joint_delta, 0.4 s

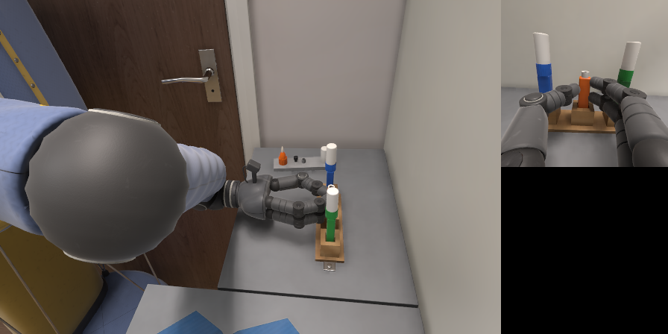R joints 92 9 -130 118 -30 -108 -113, 756 88 79, 99 11 1, 11 -99 2, 14, tips 0 -19 175, 15 17 178, -15 17 177. Torso joints 615. Camera 821 -468 590, -29 74 -60, 95 30 -9

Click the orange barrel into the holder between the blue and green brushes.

R501500499501500500501507t500496500i500504500m500503500
